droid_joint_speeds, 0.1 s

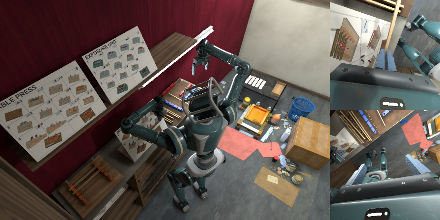R joints 163 35 -130 84 -38 108 -143, 372 -238 498, 0 0 -100, 0 -100 0, 110. L joints 93 39 -89 118 -86 92 11, 380 118 169, 0 0 -100, -93 -37 0, 5. Torso joints 427. Base. Camera -529 635 1430, 57 -36 -74, -54 -84 -1

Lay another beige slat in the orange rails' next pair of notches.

[0.01, -0.01, 0.01, 0.00, 0.01, 0.00, 0.01, 0.00, -0.01, 0.30, 0.02, 0.20, 0.00, 0.01, -0.10, 1.00, 0.000, 0.000, 0.000, 0.00]
